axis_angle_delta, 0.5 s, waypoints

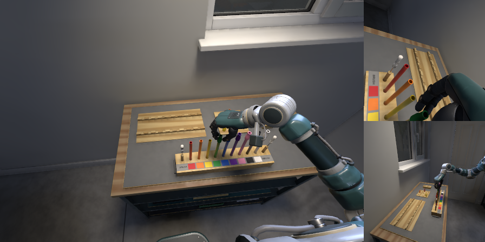R 417 -213 209, 1 3 -100, 65 76 3, 14, tips 15 32 124, 24 59 125, 6 62 125, -10 43 57, -22 41 51. Base. Head -10 52. Camera 126 -18 716, 61 -11 -79, -17 -98 0

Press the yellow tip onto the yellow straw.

position: 1.4 -0.5 3.7; rotation: -0.12 -0.42 0.90 1.1; gripper: 2.3; thumb: 0.0 -0.5 0.0; index: 0.0 0.7 0.0; middle: 0.0 0.4 0.0; ring: 0.0 -0.2 0.8; little: 0.1 -0.2 0.7
base: 0.0 0.0 0.0
